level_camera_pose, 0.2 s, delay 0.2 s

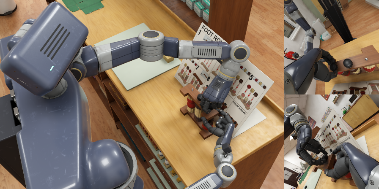R 170 976 660, -52 0 86, 86 0 52, 33, tips 15 13 124, 15 78 125, 6 45 63, -10 43 56, -22 42 51. L 166 950 688, 0 100 0, 70 0 72, 26, tips 16 -26 124, 24 -67 125, 6 -67 125, -10 -43 56, -22 -41 51. Base. Camera 1972, -8 78 62, 100 10 0
R542744415448500586586500552033t500500500i500500500m500500500r500500500l500500500 L541738422500600500570500572026t500500500i500500500m500500500r500500500l500500500 B500500500

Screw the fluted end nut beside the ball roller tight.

R542744415448500585585500552018t501531493i504470492 L541738422500600500493500600036t500505500i500495500m500495500r500502504l500502504
